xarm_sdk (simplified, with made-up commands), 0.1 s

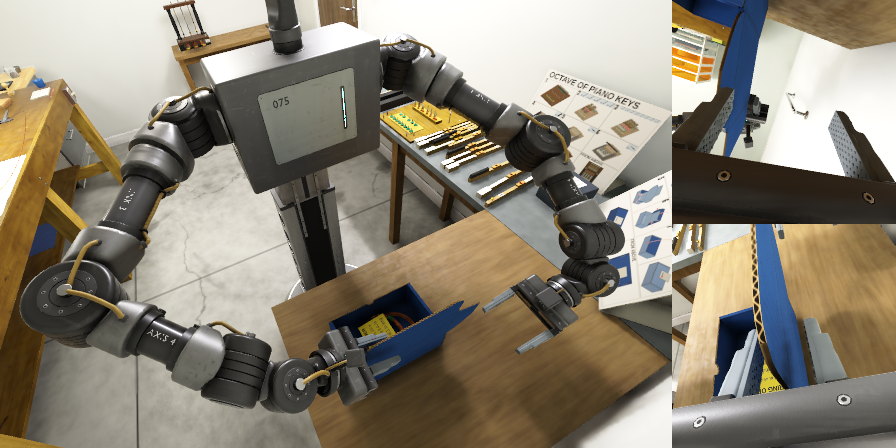R 561 -76 1032, -4 87 -49, 99 -2 -10, 36. L 620 176 974, -4 -97 -26, 99 -2 -10, 85. Base. Camera 752 -210 1632, -64 24 -73, 44 89 -10
right.set_servo_cartesian([560.9, -76.4, 1032.3, -168.4, -59.8, 79.0])
right.set_gripper_position(275)
left.set_servo_cartesian([620.1, 176.3, 974.4, -158.1, 73.9, 110.1])
left.set_gripper_position(659)
base.move(0.0, 0.0, 0.0)

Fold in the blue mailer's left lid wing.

right.set_servo_cartesian([561.1, -76.7, 1032.3, -168.4, -59.8, 79.0])
left.set_servo_cartesian([621.2, 175.9, 973.2, -158.2, 73.9, 110.0])
